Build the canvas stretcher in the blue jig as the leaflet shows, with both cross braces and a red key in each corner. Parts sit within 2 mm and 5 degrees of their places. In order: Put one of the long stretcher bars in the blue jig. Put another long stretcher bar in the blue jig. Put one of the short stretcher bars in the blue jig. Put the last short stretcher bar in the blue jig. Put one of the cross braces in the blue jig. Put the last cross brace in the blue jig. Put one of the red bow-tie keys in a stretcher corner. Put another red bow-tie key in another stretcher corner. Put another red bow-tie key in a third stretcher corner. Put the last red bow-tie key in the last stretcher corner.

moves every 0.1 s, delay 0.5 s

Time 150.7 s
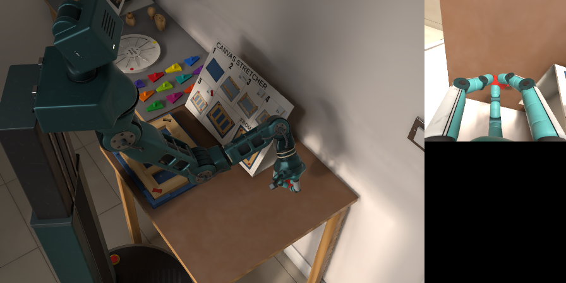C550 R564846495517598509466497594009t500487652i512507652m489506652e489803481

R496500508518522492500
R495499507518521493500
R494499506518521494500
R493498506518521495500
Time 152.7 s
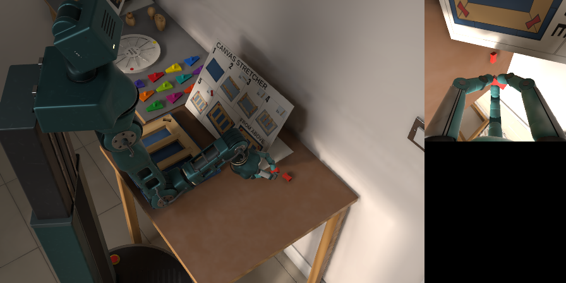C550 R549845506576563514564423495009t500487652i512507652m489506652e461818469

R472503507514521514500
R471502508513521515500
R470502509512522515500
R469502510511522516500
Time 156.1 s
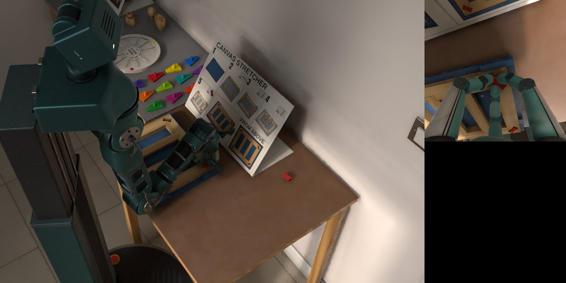C550 R495853525500600500482500402009t500487652i511507652m489506652e448820466

Rt500498499i502501500m498501500
Rt500498500i502501500m498501500
Rt500497500i503502500m497502500
Rt500499500m497502500
R500501500i503502501m497502501
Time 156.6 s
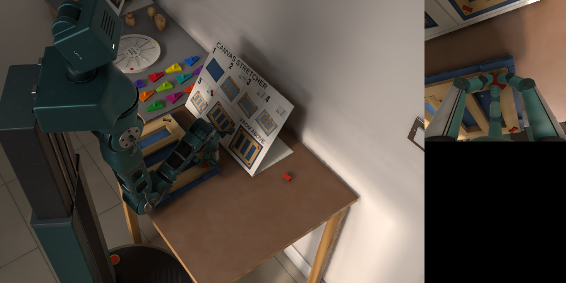C550 R495853525500600500482500402011t500486652i512507653m489507653e448820466

R500497500i503502501m497502501
R501492500
R504491500
R507494499t500499500
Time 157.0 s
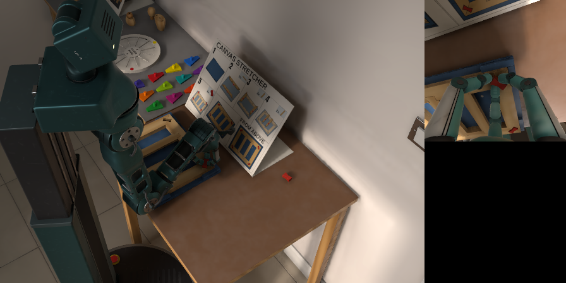C550 R495853525500600500482500402014t500484652i513508652m487507652e448820466

R509498499499500499500t500498501
R510500499
R506503499
R502506500
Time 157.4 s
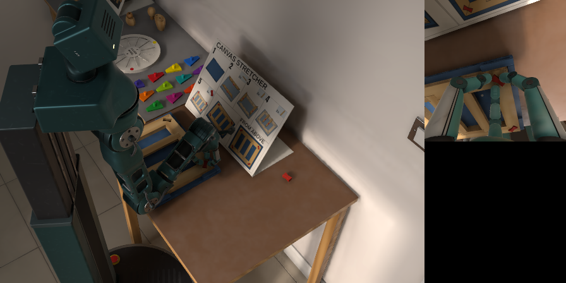C550 R495852525500600500482500402019t500483652i516509652m484509652e448820466

R500506500
R500505500
hold
hold
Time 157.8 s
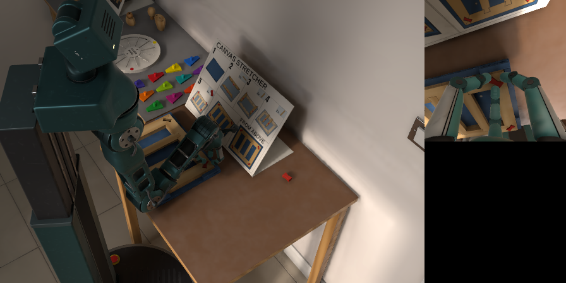C550 R498850525501600499482499402021t500482652i517510653m484510653e450820468

hold
R500496500
R502489499500501500500t500497500i502501500m497502501
R509486493t500495500i503502500m496502500
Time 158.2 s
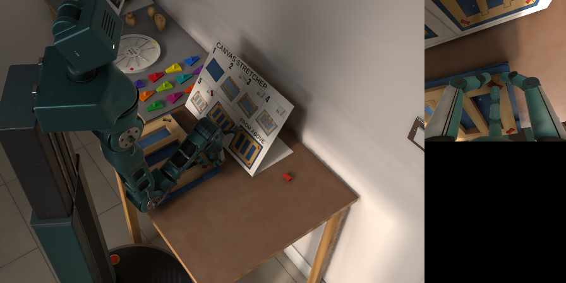C550 R499852525501600499482499402021t500481653i517510653m484509652e450820467

R519488485500502500500t500496500i503502500
R532490476500502500500
R542491470500503500500
R547492468500503500500
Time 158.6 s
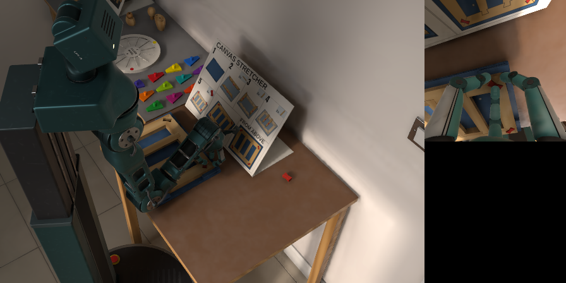C550 R499851525500600499482499402021t500481653i517510653m483510652e450820468

R549493469500503500500
R552495474500503500500
R554497479500504500500
R556499488500504500500
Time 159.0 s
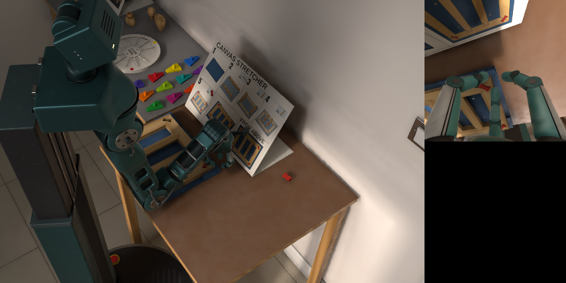C550 R508846518500600499479500402029t500477653i520511653m480511652e454819469

R557502497500504500500
R556505508
R554509517499503499500
R549511521
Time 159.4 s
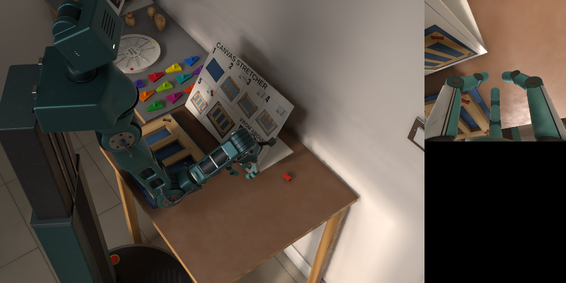C550 R529844506500600500475500403030t500477653i520512653m480512652e467816469

R542514520500502499500
R528517514
R513520508501501499500
R503514504
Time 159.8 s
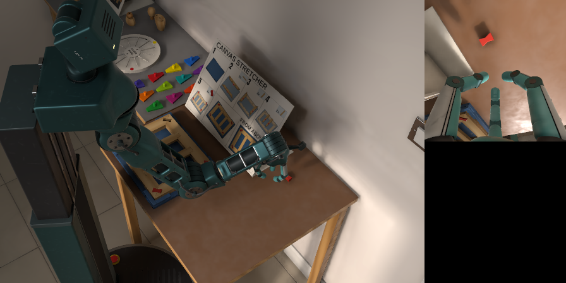C550 R552845506499600500471500404030t500477653i520512653m480512652e484809472

R500506502
hold
hold
R500500500
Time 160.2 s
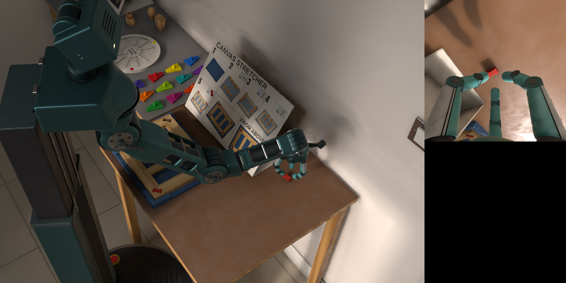C550 R567851512498600500468499405030t500477653i520512653m480512652e498797477

hold
R499501499
R498503499499501499500
R497507499
R498511500
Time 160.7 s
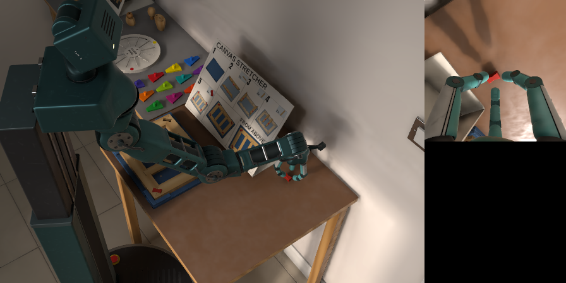C550 R567854513499600500468500405030t500477653i520512653m480512652e499797477

R500512500
R501510500
R501506500
R500503500
hold
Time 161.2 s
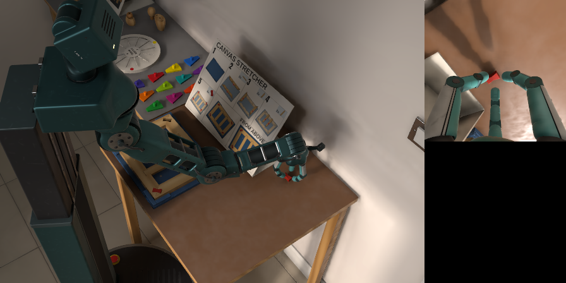C550 R566855513500600499467499406030t500477653i520512653m480512652e497798477

hold
R500500500t500503500i497498500m502499500
Rt500505500i495497500m504498500
Rt500505500
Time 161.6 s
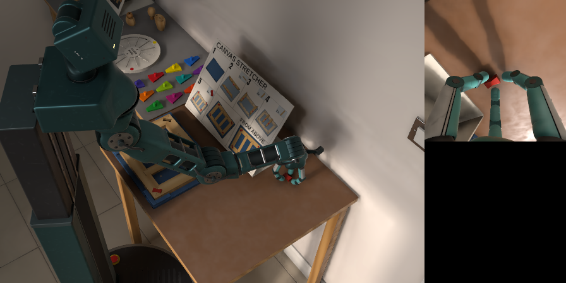C550 R567860513500600499467499406030t500477653i520512653m480512652e498798477

Rt500505500i495497500m504498500
Rt500505500i495497500m504498500
Rt500505500i495497500m504498500
Rt500505500i495497500m504498500
Rt500505500i495497500m504497500
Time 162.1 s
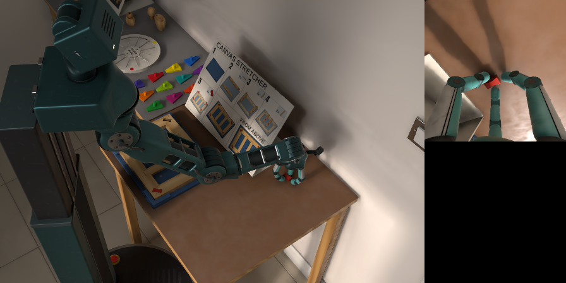C550 R566860513500600499467500406025t500479653i518510653m481511652e497798477

Rt500503498i496498497m503498498
Rt500505497i492496495m507496496
R500501500t500509495i489493492m511494493
hold
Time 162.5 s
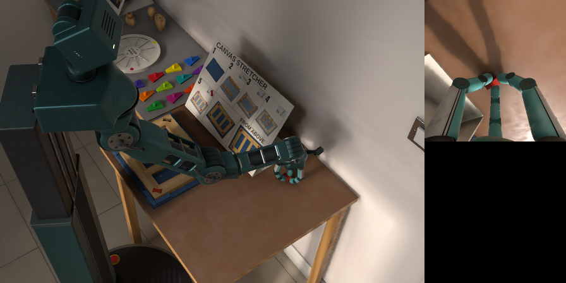C550 R566860513500600499467500406013t500486653i512507653m486508653e497798477

R500499500
R500496500i490494494
R500492500
R500487500
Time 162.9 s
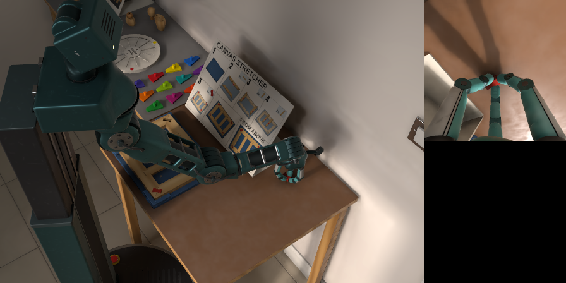C550 R566860513500600499467500406010t500487653i511506653m487508653e498798477

R500484500
R499478498
R497473496
R490464490
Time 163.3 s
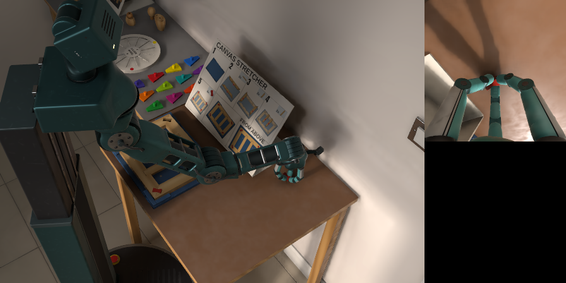C550 R566859513500600499467500406009t500488652i510506652m487507652e497798477

R482460484500499500500
R469465482500494500500
R459475485500488501500
R452489500500485501500
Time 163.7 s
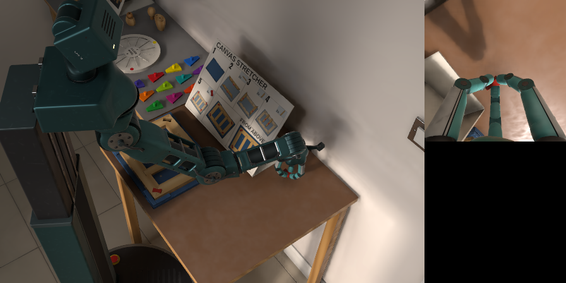C550 R566853512500600500467500406009t500488652i510506652m487507652e497798477

R451500516499486501500
R451507527499488501500
R453508532499490502500
R454507533500491501500
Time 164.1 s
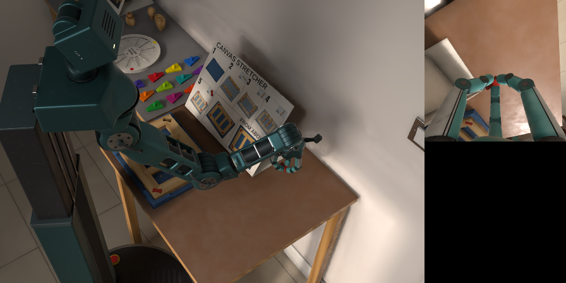C550 R560838507502600500470500405009t500488652i510506652m487507652e493802474

R455507533500492501500
R455507533500492501500
R456507535500492501500
R457507535501493500500
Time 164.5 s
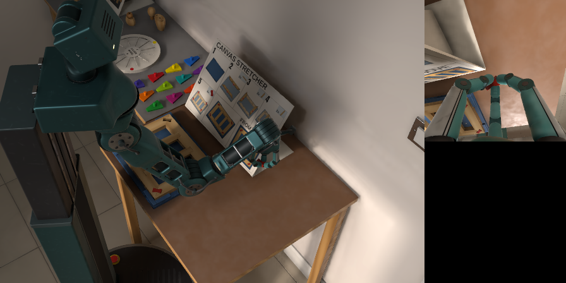C550 R540836511502600500488500401009t500488652i510506652m487507652e482809474

R457507535501493501500
R457506535501493501500
R457506536500493500500
R457507536500493500500
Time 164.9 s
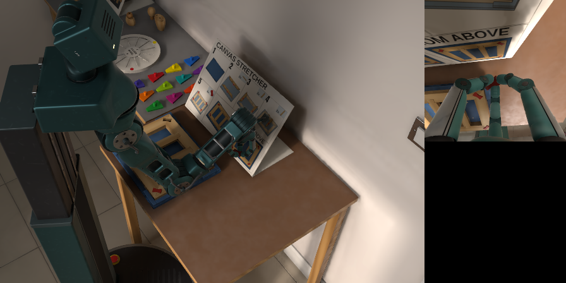C550 R521839525501600499500499400009t500488652i510506652m487507652e472813478

R458507535500493500500
R458506535501494501500
R457506536501494501500
R457506536501493500500t500509495i491495495m510493494
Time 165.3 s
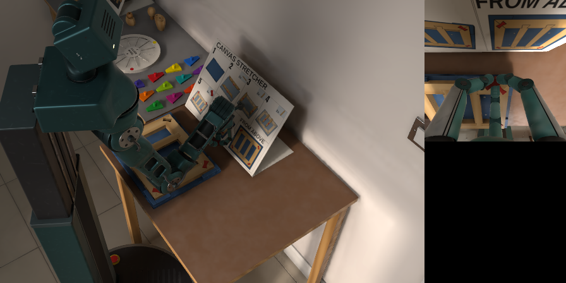C550 R504842539500600499510499401009t500488652i510506652m487507652e464815481

R457507535501493500500
R459507533501494500500
R463508531501494501500
R472511523500495501500
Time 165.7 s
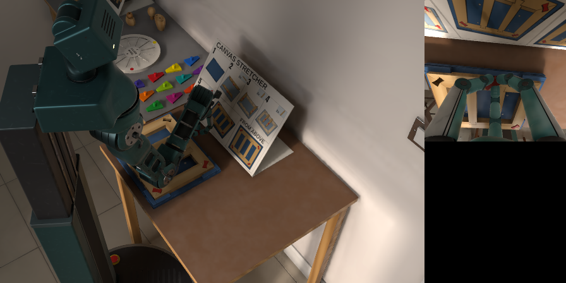C550 R486845554501600499520499402009t500488652i510506652m487507652e458815486

R483513514
R492509506501499500500
R498503502
hold
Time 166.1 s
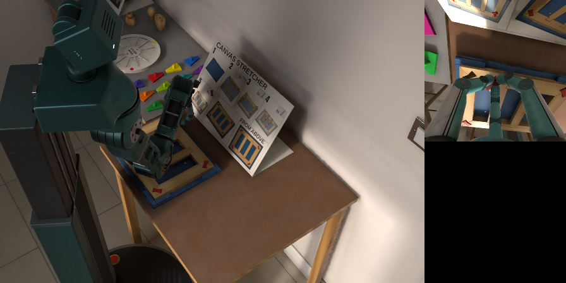C550 R469847568501600499529499404009t500488652i510506652m487507652e453813493

hold
R501500501
R502501502501499500500
R501502501
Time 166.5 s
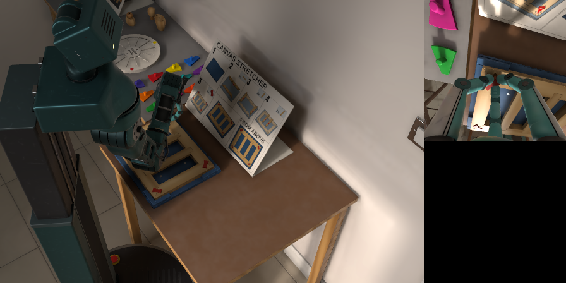C550 R461852575500600499533499406009t500488652i510506652m487507652e451812497

R500503500
R500502500m510493494
R501501500m510493494
R501501500m510493494
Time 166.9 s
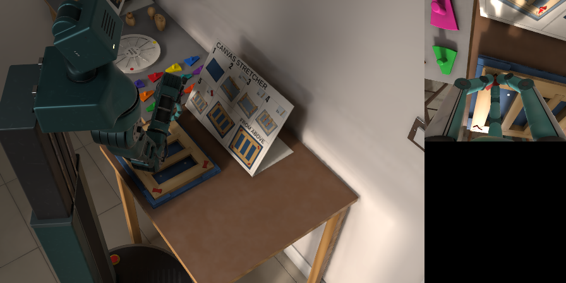C550 R461852575500600500533500406009t500488652i510506652m487507652e451812497

Rt500507496i492496496m508494495
Rt500506497i494497497m506495496
R500502500m506495496
Rm507495496
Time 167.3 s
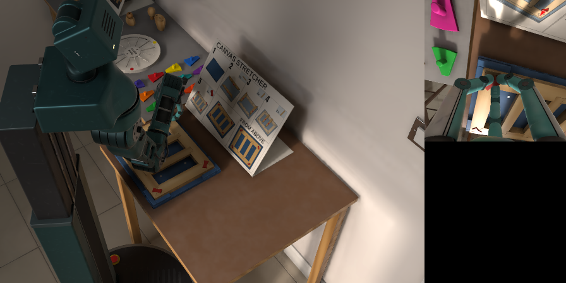C550 R461853575500600501534500406009t500488652i510506652m487507652e451812497

Rt500507497i493496497m508494496
Rt500508496i492496496m509493495
Rt500509496i491495496m510493495
Rt500506497i493496497m508494496
Rt500502499i498499499m502498499
Rt500499500i501500500m499500500
Rt500499500i501501500m499501500
Rt500498500i502501500m498501500
Rt500497500i503501500m498501500
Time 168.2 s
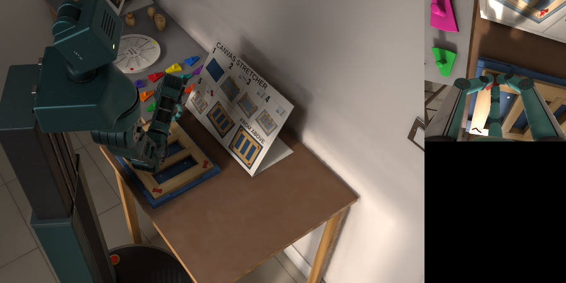C550 R461853575500600501534501406009t500488652i510506652m487507652e451812497

Rt500496500i503502500m497502500
Ri503502500m496502500
R500501499t500497501i503502501
R500496499t500497501i503502501m497502501
R500491500499500500500
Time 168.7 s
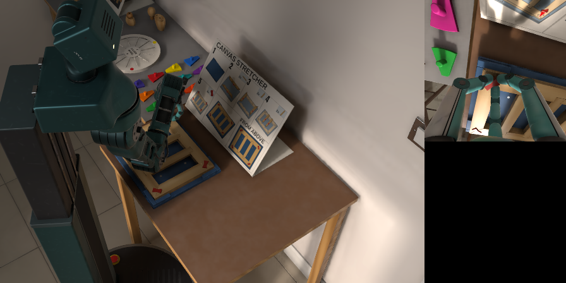C550 R461853575500600501534501406012t500486652i511506652m486508652e451812497

R501490504i502501500m501500500
R501494508m502499500
R501498509499500501500
R501500509
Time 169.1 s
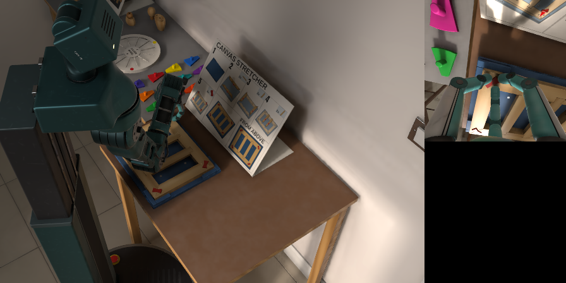C550 R461853575500600501534501406017t500484651i513508651m483510651e451812496

R501503506
R501506502
R500506500
R500505499
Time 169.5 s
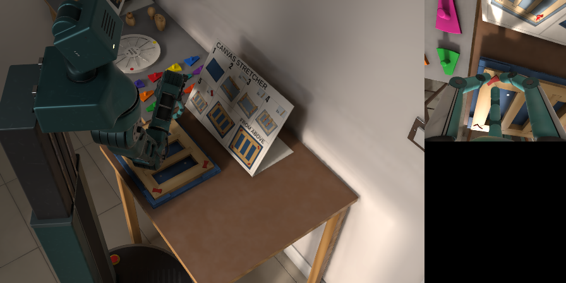C550 R461850577500600500534500406022t500481652i516509652m483510652e452811499

hold
hold
Rm500500501
hold
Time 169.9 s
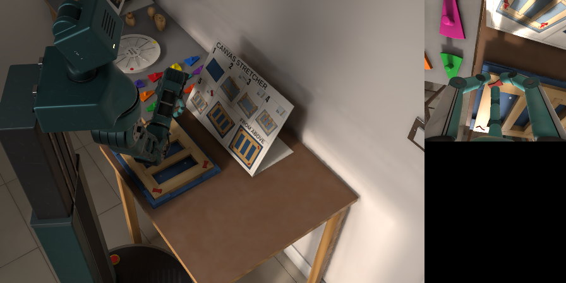C550 R462851579500600499534499406021t500481652i516509652m484509652e452810501

R500500500
R500495500
R501489501500500499500t500497500i503502500m496502501
R502486508501499496500t500491500i508504500m491505500
R503486515502499492500t500486500i512507501m487507500
R505487527504499486500t500483500i515509501m485509500
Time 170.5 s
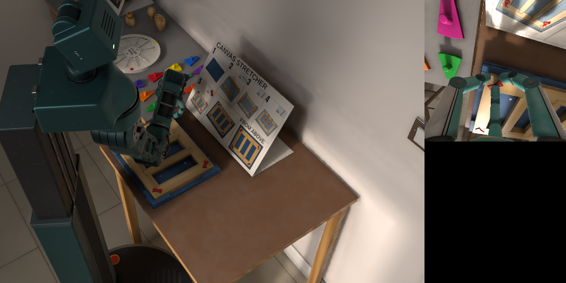C550 R462852579500600499534500406020t500481652i516509652m484509652e452810501

R507487535506498481500t500483500i516509500m484509500
R508487541506498478500t500487500i512507500m488507500
R510487542506498477500
R511486542507498477500
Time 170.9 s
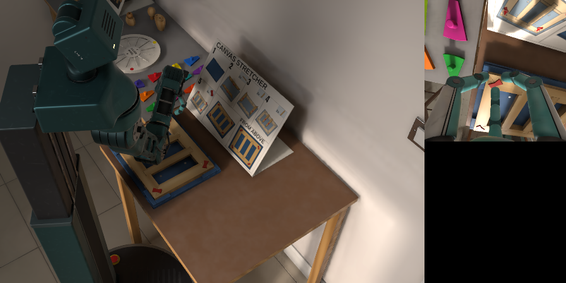C550 R462848581503600500535499406032t500475652i521512652m479512653e452809502

R513485542507497476500
R515484540506497476500
R518484538506498476500
R523483535506498477500
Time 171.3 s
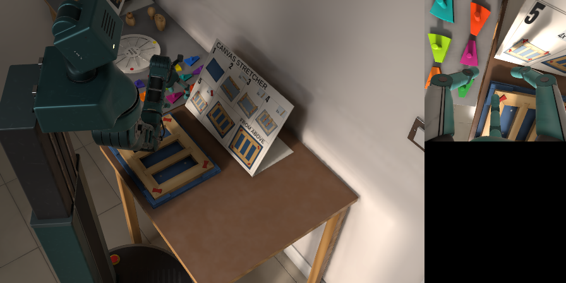C550 R466843595529595507536496407070t500456653i537522653m462522653e449804510

R527482531506498478500
R531480524506498480500
R531481518505498482500
R527485512503499486500
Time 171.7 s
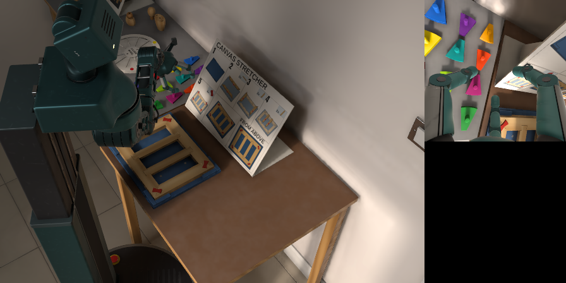C550 R473836612558580516537491408074t500454652i539522653m461523653e444796520

R520489509502499490500
R511494504
hold
hold
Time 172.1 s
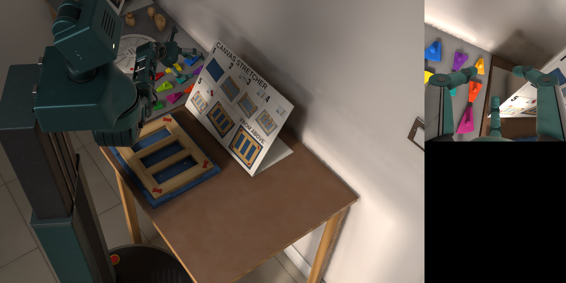C550 R484828624578558523536487408074t500454652i539523653m461523653e443786529

R500500500
hold
hold
R502500496
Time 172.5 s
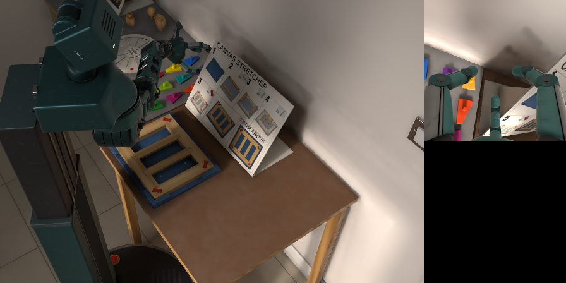C550 R491824628584548525536485408074t500454652i539523653m461523653e446781532

R505500492
R506501489
R506500490501500499500
R507500489
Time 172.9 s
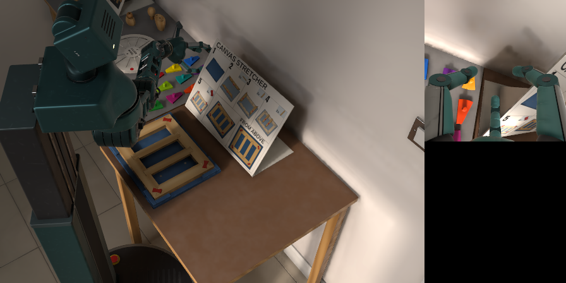C550 R491824628584548525536485408074t500454652i539523653m461523653e446781532

R508500487
R509500484
R510500481i501501500
R512500478
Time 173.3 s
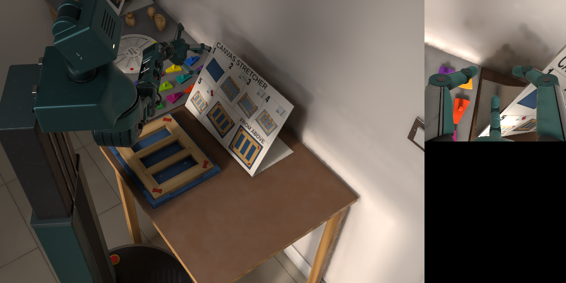C550 R493824625584548525536485408074t500454652i539523653m461523653e446786529

R513500476
R513499476
R512499476
R513500476
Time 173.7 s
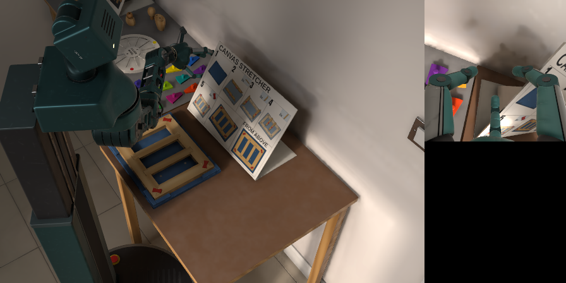C550 R496824619584547525536486408074t500454652i539522653m461523653e447792523

R513500476
R513500476i501501499
R513500476
R513500476
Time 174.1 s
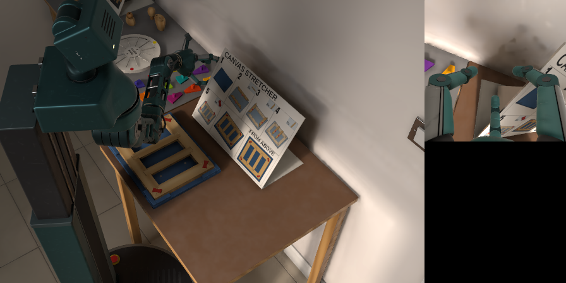C550 R501824610584547526536486408074t500454652i539523653m461523653e449800515

R513500476
R512500478
R510500481i501501501
R507500488
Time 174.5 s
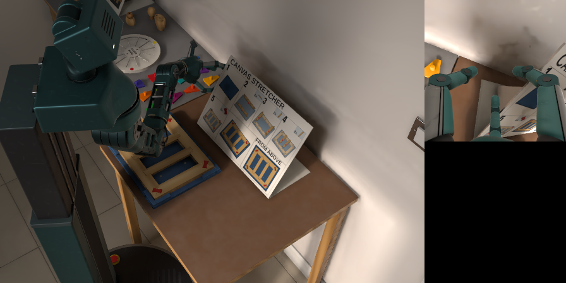C550 R506824600584547526536486408074t500454652i539523652m461523653e451806507

hold
R500499500
hold
R498499501
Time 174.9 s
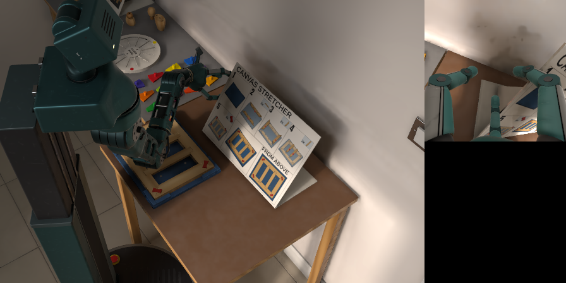C550 R511824591584547526536486408075t500454652i540523652m461523653e452811499

R492498506500500501500i499500500
R484496511499501503500t500497500i502501500m497502500
R473493512496501510500t500492500i506503500m493504500
R466491509494501516500t500493500
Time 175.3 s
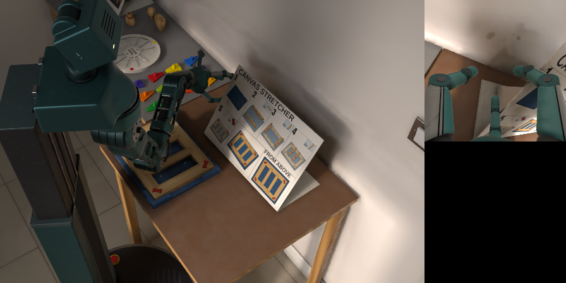C550 R512824589584547525536486408075t500454652i541523653m461523653e452812497

R463489505493502521500
R462488503492502523500
R462488503491502524500
R462488503491502524500
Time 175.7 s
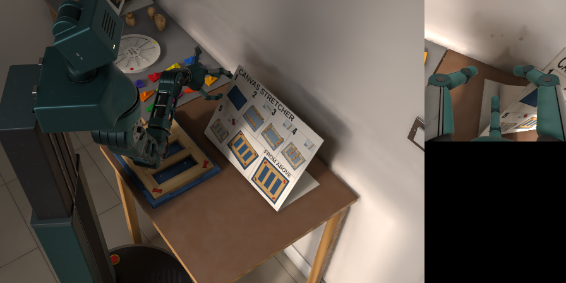C550 R508823592583550524535486408078t500453652i541524653m459523653e452811499

R463489503491502523500
R465490503492502522500
R471491503493502519500
R479493501494502514500
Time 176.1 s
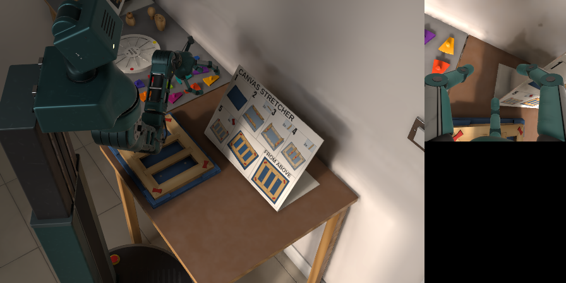C550 R492819594565574516538487408089t500447652i546527653m454527653e451805509

R489496500
R496499500499500503500
hold
hold
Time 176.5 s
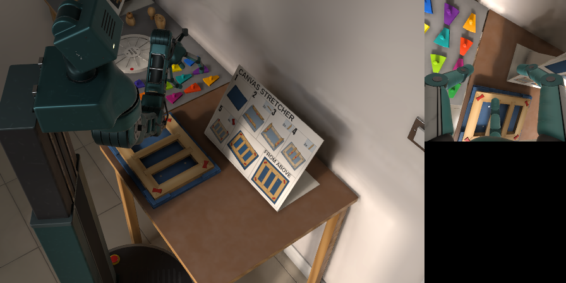C550 R476816595539592505539488409090t500447652i546527653m454527653e451796519

hold
hold
hold
hold
